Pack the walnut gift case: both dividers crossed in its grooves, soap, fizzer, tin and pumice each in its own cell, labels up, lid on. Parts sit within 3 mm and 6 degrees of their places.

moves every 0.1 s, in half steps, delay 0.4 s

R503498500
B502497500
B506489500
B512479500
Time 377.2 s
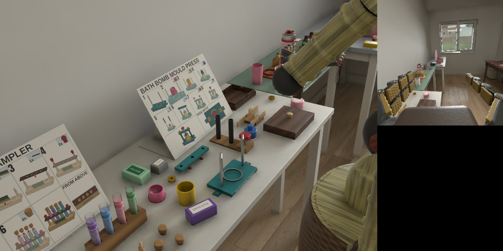C530 R592600528552507585585499448132e606524413

B518468499
B523459499
B527452499
B530447499
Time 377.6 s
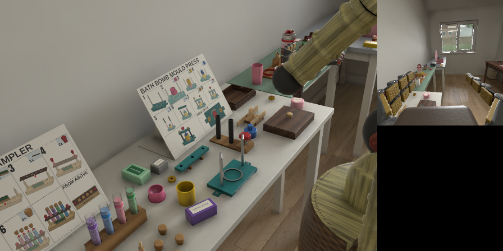C530 R593600532552507585586500448132e608524418

B532444499
B533444499
B531446499
B529449499
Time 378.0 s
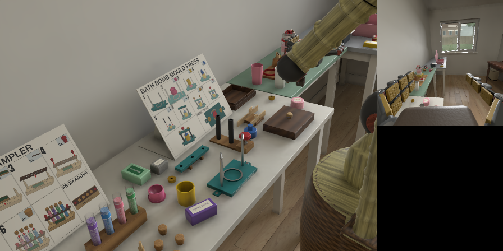C530 R600600552552507585585499448132e613524433

B525455499
B521463500
B515473500
B509484500
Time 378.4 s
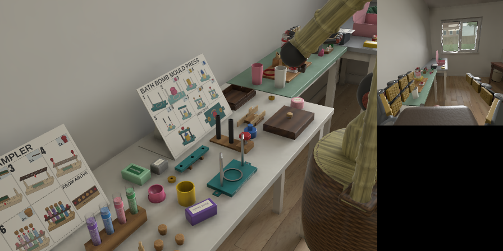C530 R609601581552507585585499448132e623524465

hold
hold
hold
hold
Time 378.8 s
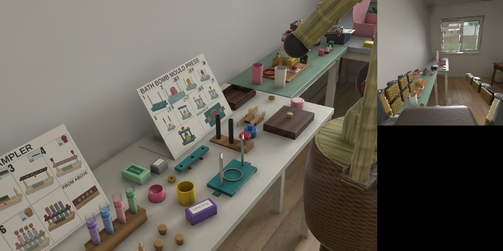C530 R614601595552507585585499447132e627524478

hold
hold
hold
R503496497
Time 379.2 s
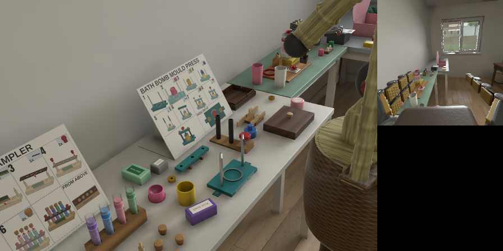C530 R613600594552507585585499448132e627524479

hold
hold
R500492500491500495460
R499488501479498487460
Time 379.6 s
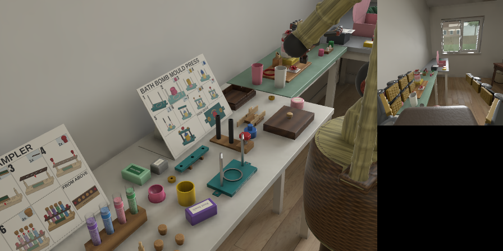C530 R613600594552507585585499448132e627524479

R492488503462494474460
R482492505448490465500
R471498509440486462460
R465506509437482460460
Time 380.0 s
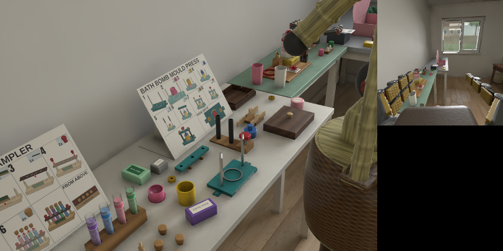C530 R613600594552509585585495448132e627523478

R462512512437478460460
R460516512435474461460
R460520512437470463460
R457524512437466465460
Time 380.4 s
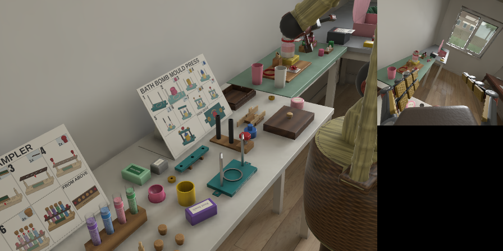C530 R607599596550532581581449470109e628514478

R454528513439462467460
R453530514440458471460
R453534514440456474460
R451534513441452477465
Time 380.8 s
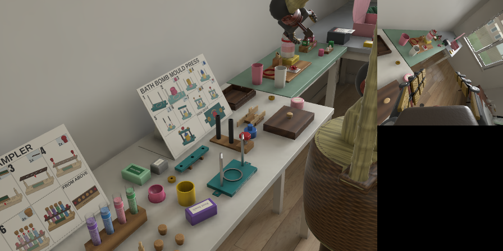C530 R597604599546555570564425517072e622508484

R448538513444448479500
R447540514445446483500
R450542514447442488500
R447544514449438492500
